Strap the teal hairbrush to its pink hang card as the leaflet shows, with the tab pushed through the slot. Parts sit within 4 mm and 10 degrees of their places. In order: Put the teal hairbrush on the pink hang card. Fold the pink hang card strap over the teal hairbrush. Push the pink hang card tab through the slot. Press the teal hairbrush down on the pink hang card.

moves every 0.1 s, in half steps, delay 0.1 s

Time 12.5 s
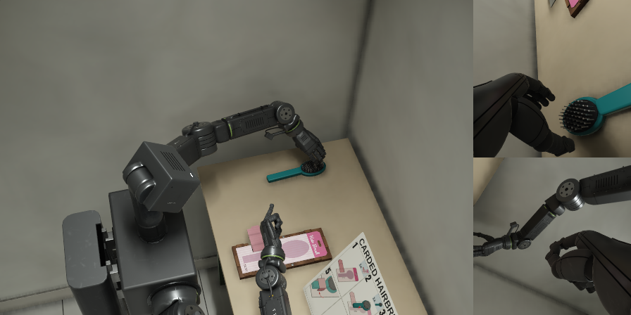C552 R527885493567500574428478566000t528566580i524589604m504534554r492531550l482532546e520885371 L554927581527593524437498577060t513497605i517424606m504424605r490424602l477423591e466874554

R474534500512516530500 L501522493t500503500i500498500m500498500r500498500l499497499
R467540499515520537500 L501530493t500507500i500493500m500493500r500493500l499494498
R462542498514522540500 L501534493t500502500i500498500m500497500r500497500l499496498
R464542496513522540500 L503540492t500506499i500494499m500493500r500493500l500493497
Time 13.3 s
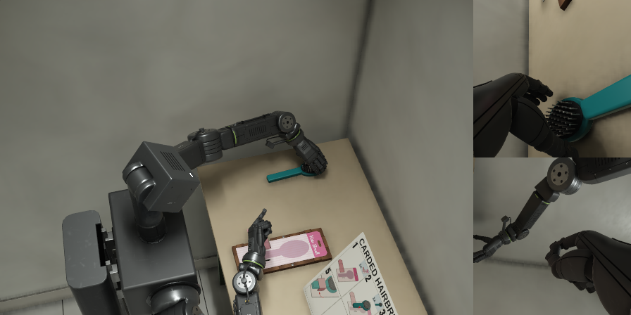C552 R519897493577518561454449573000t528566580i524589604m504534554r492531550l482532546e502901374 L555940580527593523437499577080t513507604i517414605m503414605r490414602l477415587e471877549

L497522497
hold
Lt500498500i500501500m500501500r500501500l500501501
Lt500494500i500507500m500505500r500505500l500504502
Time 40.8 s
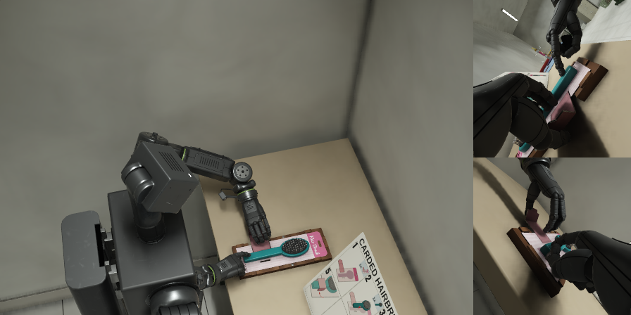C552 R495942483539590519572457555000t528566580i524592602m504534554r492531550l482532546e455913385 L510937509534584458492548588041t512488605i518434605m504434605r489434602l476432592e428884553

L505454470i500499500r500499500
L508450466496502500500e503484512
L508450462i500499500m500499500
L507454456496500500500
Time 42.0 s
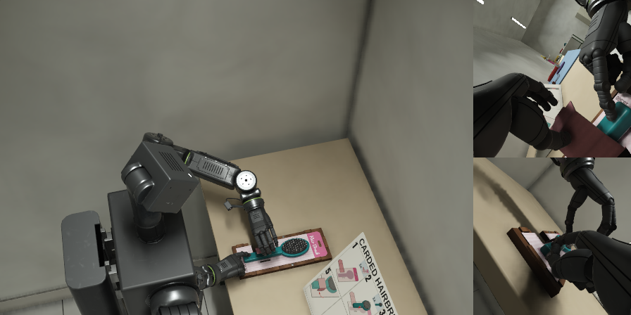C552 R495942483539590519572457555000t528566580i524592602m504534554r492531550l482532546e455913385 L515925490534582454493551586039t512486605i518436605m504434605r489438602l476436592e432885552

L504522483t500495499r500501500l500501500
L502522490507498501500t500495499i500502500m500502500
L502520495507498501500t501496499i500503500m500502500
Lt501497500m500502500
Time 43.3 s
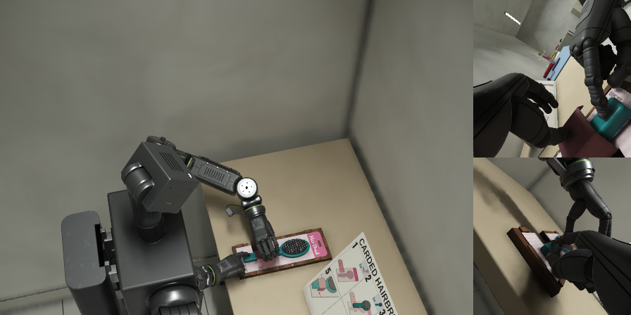C552 R495941483539590519572457555000t528566580i524592602m504534554r492531550l482532546e455913385 L515929488533584458492547588030t512482604i518439605m504439605r489439602l476437592e433887551

R498478496 L498500496
R499468492498502501500
R504464490i500495501 L498500496
R522472491i500504499
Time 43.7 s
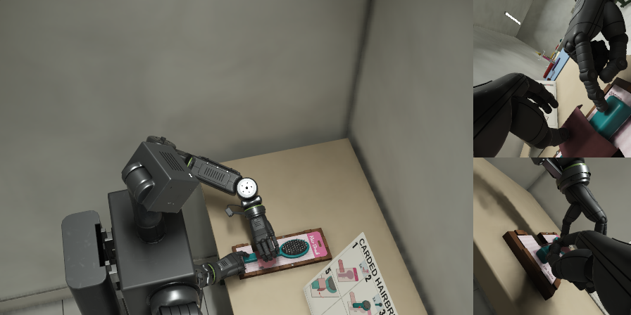C552 R495937482539591518572458555000t528566580i524584605m504534554r492531550l482532546e454913385 L515929488533584458492547588031t513483604i518439605m504439605r489439602l476437592e433887551

R537486495i500507498 Lt500503501i500499500m500499500r500499500l501499500
R539502501i500507498 L500500496
R530512505i500504498 L500498496t501504500i500497500m500497500r500497500l500497500
R518514506 L498494496503500501500r500498500l500498500
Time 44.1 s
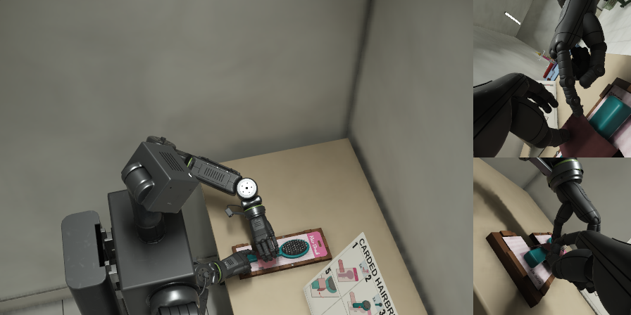C552 R501937482539591517572458555000t528566580i524591602m504534554r492531550l482532546e457914386 L515929488533584458492547588035t513485605i518438605m504438605r489437602l477435592e434887551

R508510503 L497492499507500501500t501503500i500497500m500497500r500497500l500498500
R501506502 L497492503515496505500t500503500l500498500
L496496510524494505500t500504500i500497500m500497500r500497500l500497500
R497498499 L494502518534492508500t500502500l500497500
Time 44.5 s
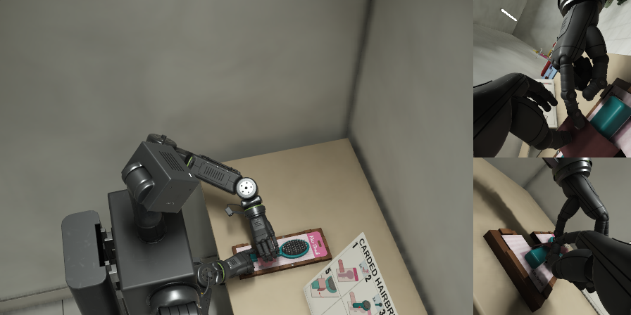C552 R501938483539590518572458555000t528566580i524592602m504534554r492531550l482532546e457914387 L515928489532588464490541591041t513488605i518435605m504435605r489435602l477433592e434884553

R499496498 L494510522538490508500i500498500m500498500r500498500
Ri500499501 L495518524541490509500t500499500
R500498496 L495522524538488508500t499500500i500498500m500498500r500498500l500498500
R500500494 L495524519535490507500
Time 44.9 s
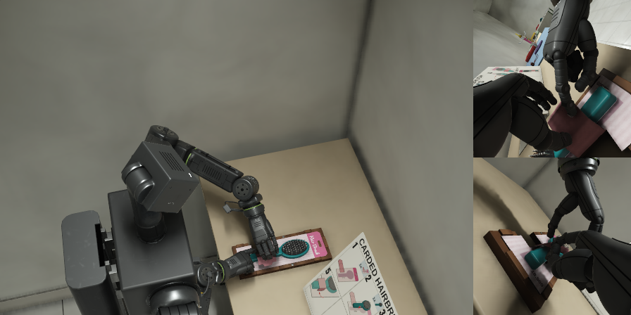C552 R501938483539590518572458555000t528566580i524592602m504534554r492531550l482532546e457914387 L514931494529595485483520596044t513489605i518433605m504433605r489433602l477431592e436880556

R499500492 L497522514531490507500t500503500i500497500m500497500r500497500l500497500
R500502494 L499520507526492506500r500497500e516504498
R499502498 L501518497525494507500t500503500i500499500m500497500r500497500l500498500e518510492
R499502498 L502516490524494505500i500499500l500498500
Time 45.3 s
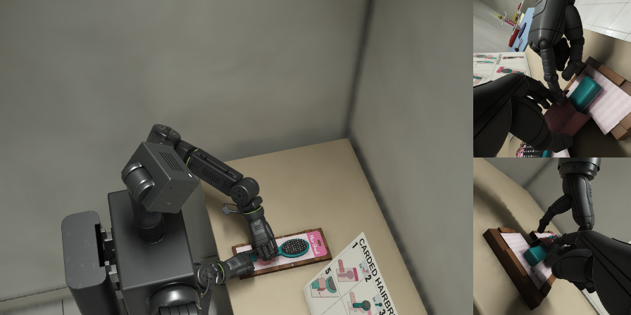C552 R501938482539590518572458555000t528566580i524592602m504534554r492531550l482532546e457914386 L514935496525597504477502597051t513492605i518428605m503429605r489429602l477427592e438880556

Ri500501500 L504514483522494506500t500503500i500498500m500497500r500497500l500498500
R499498498 L505510481519496503500l500498500
L504508479514496503500t500501500m500499500r500499500
R498498501 L504504483512498502500i500501500
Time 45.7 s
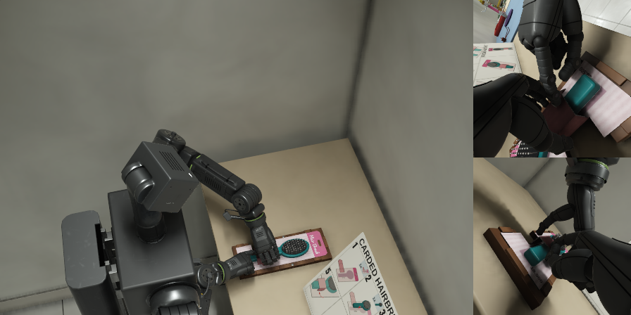C552 R501938482539591518572458555000t528566580i524593602m504534554r492531550l482532546e457913386 L515937494523596514475492597055t512494605i518427605m503427605r489427602l477425592e441884553

R498502501i500500499 L502500488507498501500t500497500i500503500m500503500r500503500l500503500
R498504501 L498498496i500502500m500501500
R498506501i500499500 L497498503500500500500t500492500i500504500m500502500r500505500l500505500
R497504503e508502503 L496500510r500504500l500504500
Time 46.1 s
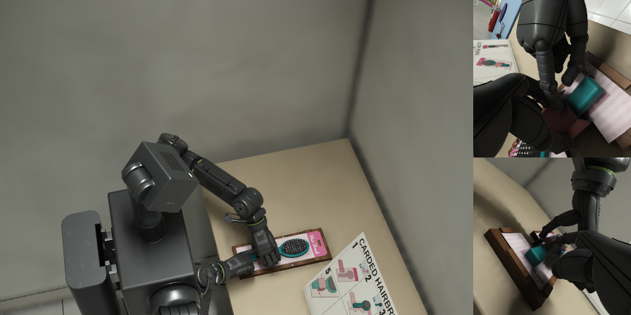C552 R501939483539590518572458555000t528566580i524593602m504534554r492531550l482532546e457913387 L515937493522596516474490596050t512491605i518429605m503429605r489430602l477429592e442885552

R498502505 L495498513t500493499i500504500m500503500r500505500l500504500
R497502503 L495498513503500501500t500494499i500505500m500504500r500504500l500504500
L496496510504498500500i500507500m500504500r500504500l500504500
R497500499 L497496508t501495500i500507500m500504500r500501500l500504500
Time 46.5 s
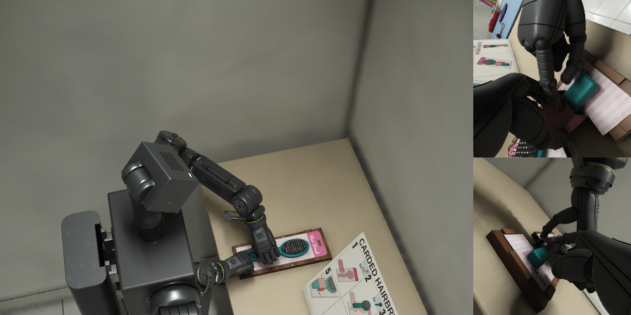C552 R501939484539590518572458555000t528566580i525594601m504534554r492531550l482532546e458914387 L514937496522596516475490596041t512485604i518432605m503432605r489434602l477434592e441884554

Ri499497501 Lm500504500r500502500l500503500
R500498494 L498498501t500495499i500505499m500504499l500503500
R502498488 L499500498500500500500t500498500i500503500m500503500r500501500
R501500487i499497501 Lt500499500i500501500m500501500l500499500
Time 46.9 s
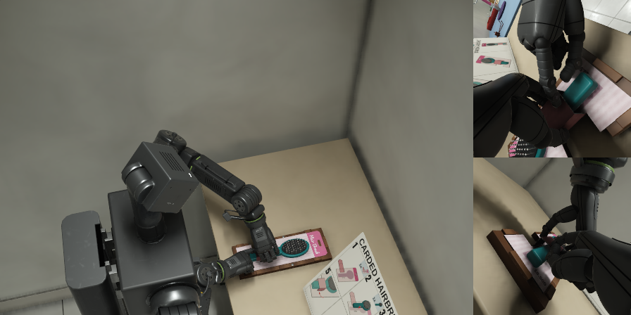C552 R501939483539590518572458555000t528566580i525594601m504534554r492531550l482532546e458914387 L514937496522596517474489596037t513483604i518434605m504434605r489434602l477438592e441884554

Ri499496501 L500498496t500501500i500499500m500499500r500499500l500498500
R499502498 L500496494t500502500i500499500m500498500l500497500
R499502503i498496502 L501494493t500501500i500501500m500500499r500501500l500499500
R498502505i499496502 L501492491t500501500i499500500m500499500r500500499l500499500
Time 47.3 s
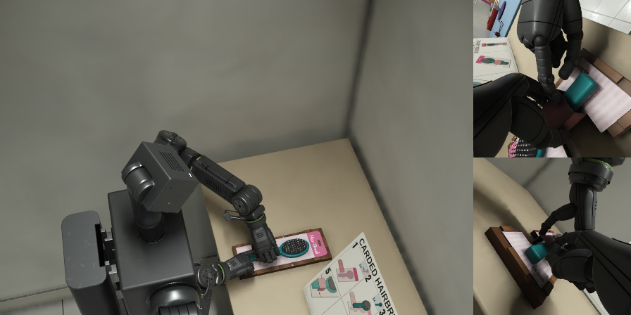C552 R501939483539590518572458555000t528566580i523592602m504534554r492531550l482532546e458914386 L514937496522596517474489596040t513485604i518433606m503433605r489433602l477435592e441884554

R497502503 L500492489t500503500i500497500m500497500r500497500l500497500
R498506501 L499494492497502499500t500504500i500496500r500496500l500495500
R499506498i501498500 L500496494495502498500t500504500m500498500l500496500
R498506496i501499500 Lt500502500
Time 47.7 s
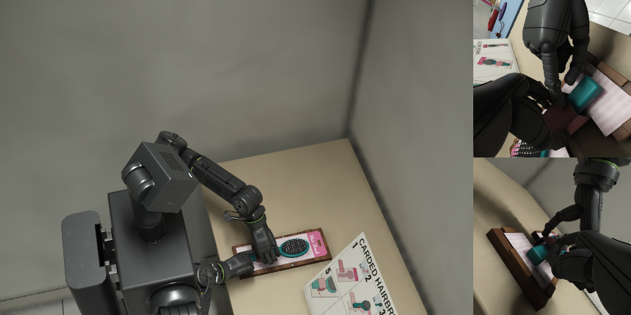C552 R501940483539590518572458555000t528566580i522591602m504534554r492531550l482532546e458914387 L515936494523596516475490596047t512489604i518430606m503430605r489430602l477431592e442884553

Ri502499500 Lt500502500l500497500
Ri502498501 Lt500502500
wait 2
R500500500i502497501 Lt500501500
R500488500498498501500 Lt500502500i500499500m500498500r500498500l500498500
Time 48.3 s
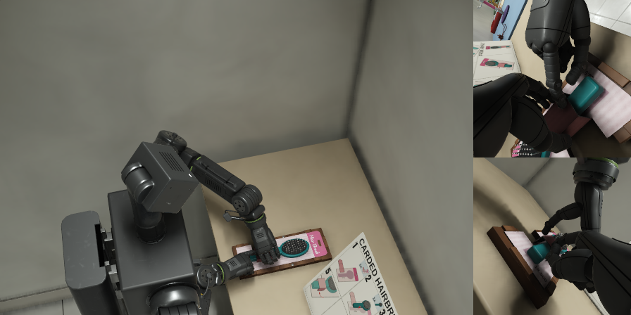C552 R501940483539590518572458555000t528566580i523593602m504534554r492531550l482532546e458914386 L515936494523596515475491596049t512491604i518429606m503430605r489430602l476428592e441884554

R496476500i502497501 Lt500503500i500498500r500497500l500497500
R477476497i502498501 L499490498497500499500t500505500i500496500m500495500r500495500l501496499
R460484493i500501500 L497474499496500500500t500503500i500498500m500498500r500498500l501498500
R455504491 L497442503488502498500t500505500i500495500m500495500r500495500l500496499
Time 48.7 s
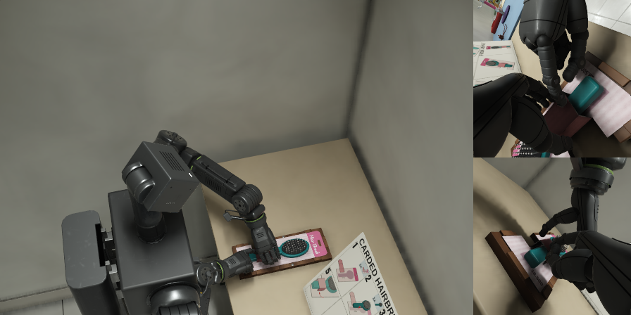C552 R499937483539591517572459556000t528566580i525590603m504534554r492531550l482532546e456913386 L515935495523596514475492596056t512495604i518426606m503426605r489426602l477425592e441883554

R464520491i499502499 L495418509483504496500t500503500i500497500m500498500r500498500l500497499
R478530494 L494418518481506495500t500504500i500496500m500496500r500496500l500496499
R490528496 L492432523482504494500
R495520498 L492458518488504496500
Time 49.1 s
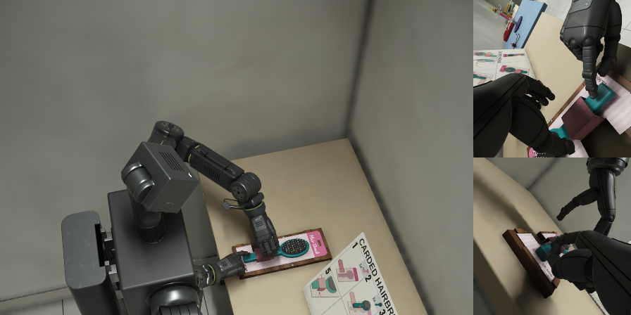C552 R494941482539591517572459556000t528566580i525592602m504534554r492531550l482532546e454913385 L514923497526597504477502597064t512499604i518422606m503422605r489422602l477422590e439876559

L496478510
R498504501
R499502503
R498502505i500497501
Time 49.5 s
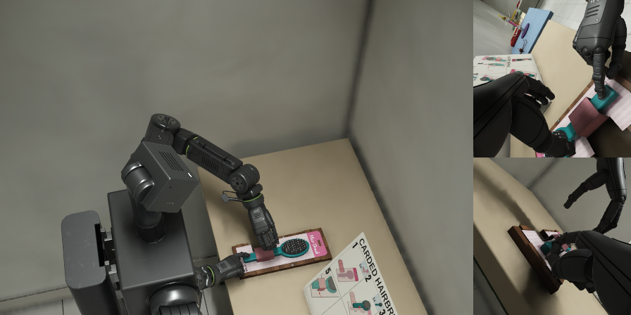C552 R494942482539590518572458556000t528566580i524594601m504534554r492531550l482532546e454913385 L513920498526596501478505597065t512499604i518422606m503422605r489421602l477422590e438873561

R499500507
R497500508
R499500507i500497502
Ri501497502
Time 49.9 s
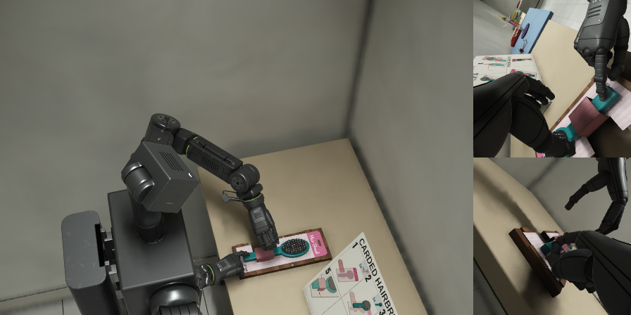C552 R494942483539590518572458555000t528566580i524594601m504534554r492531550l482532546e453913386 L514920498526596501478505597065t512499604i518422606m503422605r489421602l477422590e438873561

R498500501i501496502
R500494500i501497501
R499486498i501498501
R496476495e503500497
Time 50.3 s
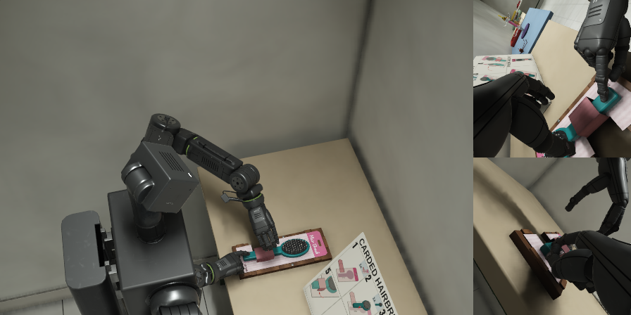C552 R494940484539590518572458556000t528566580i524592603m504534554r492531550l482532546e453913387 L514920498526596501478505597065t512499604i518422606m503422605r489421602l477422590e438873561

R490468491i501498500
R482466484i500500499
R479468481
R482476482
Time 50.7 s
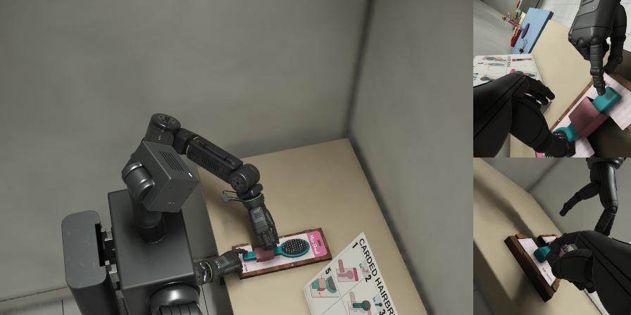C552 R491935481539591518572459556000t528566580i525591602m504534554r492531550l482532546e452913385 L514920498526596501478505597065t512499604i518422606m503422605r489421602l477422590e438873561

hold
hold
hold
R499500498
hold
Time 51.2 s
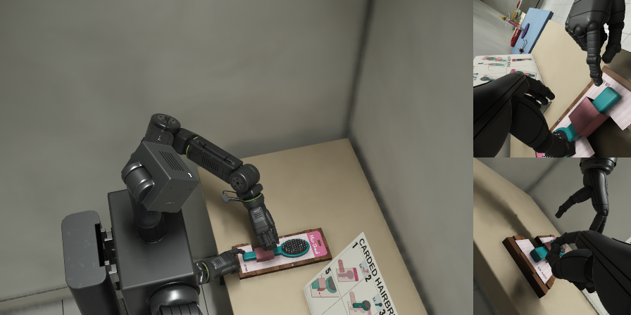C552 R491934481539591518572459556000t528566580i525592602m504534554r492531550l482532546e451913384 L514920498526596501478505597065t512499604i518422606m503422605r489421602l477422590e438873561

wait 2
R486494488 L494492518499500498500
R475490478 L489484541498500496500
R463484468 L484474570498500494500
R456482462 L482468586499500492500
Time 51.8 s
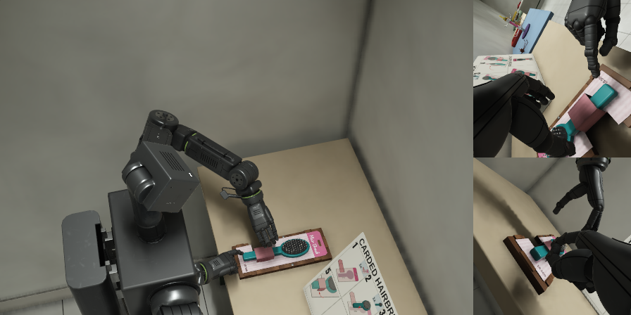C552 R488933478538591518572459556000t528566580i525592602m504534554r492531550l482532546e450912382 L512918503528596500478506597065t512499604i518422606m503422605r489421602l477422590e435867563

R457482464 L482468586499500492500
R461486469 L486474571499500492500
R474490479 L491482545
hold
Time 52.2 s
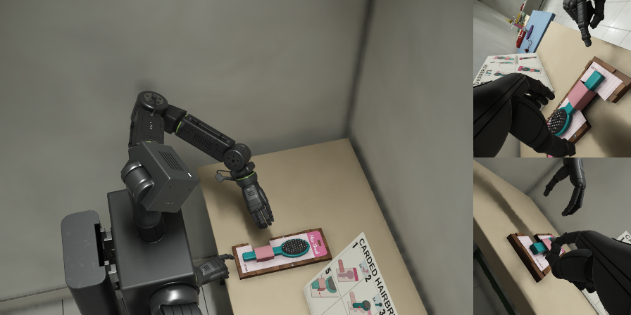C552 R482931473539591518572458556000t528566580i525592602m504534554r492531550l482532546e446910377 L510914515532595499479508597065t512499604i518422606m503422605r489421602l477422590e429853567

hold
L501498502
hold
hold
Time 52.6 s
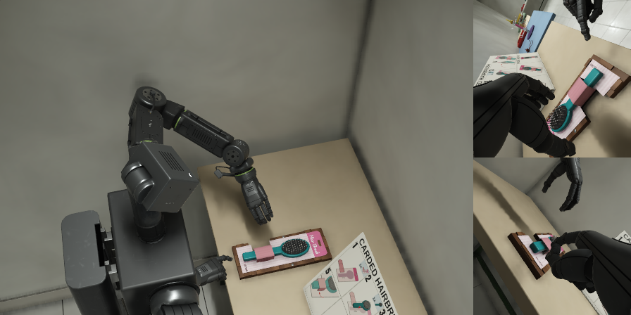C552 R481931473539591518572459556000t528566580i525592602m504534554r492531550l482532546e445910376 L510914517532595499479508597065t512499604i518422606m503422605r489421602l477422590e429851568

hold
hold
hold
R501500497
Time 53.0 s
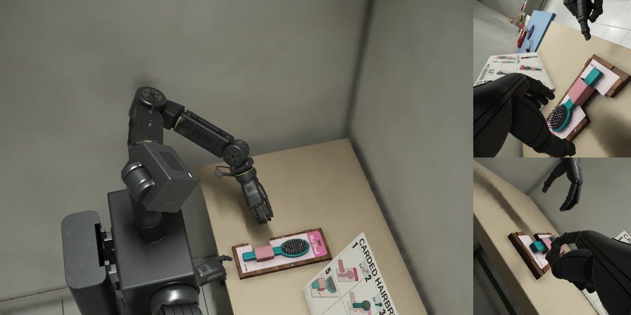C552 R481931473539591517572459556000t528566580i525592602m504534554r492531550l482532546e445910376 L510914517532595499479508597065t512499604i518422606m503422605r489421602l477422590e429852568

hold
hold
hold
hold
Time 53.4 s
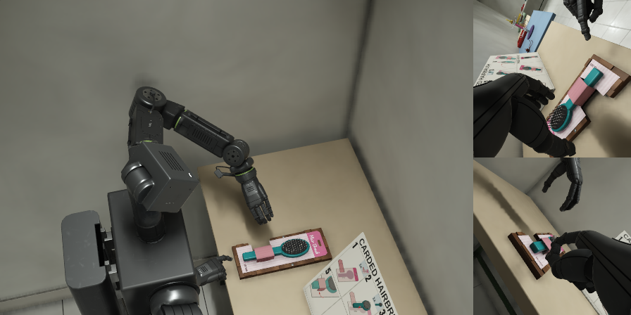C552 R481931473539591518572459556000t528566580i525592602m504534554r492531550l482532546e445910376 L510914517532595499479508597065t512499604i518422606m503422605r489421602l477422590e429852568

done
